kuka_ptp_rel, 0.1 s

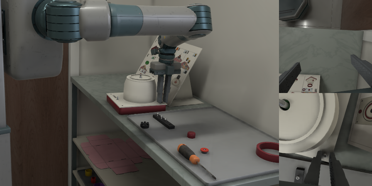R joints 92 18 -111 89 -86 69 -11, 624 -49 53, -2 1 -100, 99 -15 -2, 19. L joints 108 62 -99 95 99 -96 33, 596 446 266, 0 0 -100, 0 100 0, 128. Torso joints 768. Base. Camera -429 -1273 554, 58 76 -28, 81 -59 5

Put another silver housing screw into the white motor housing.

R: PTP_REL {A1 0.56, A2 0.21, A3 0.25, A4 0.41, A5 0.40, A6 0.42, A7 0.05}
R: GRIP(25.0)
